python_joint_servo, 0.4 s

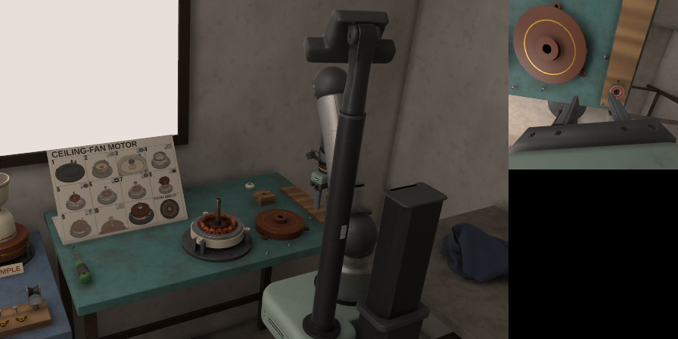R joints 5 29 -28 115 23 40 -62, 449 -209 910, 2 1 -100, 26 -97 0, 54. Torso joints 520. Camera -845 797 1748, 79 -45 -41, -47 -88 6
arm.servo_j([0.080, 0.511, -0.487, 2.012, 0.396, 0.693, -1.086])
arm.gripper.move(0.054)
torso.move(0.520)

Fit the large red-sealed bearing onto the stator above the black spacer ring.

arm.servo_j([0.225, 0.613, -0.463, 1.910, 0.407, 0.710, -1.192])
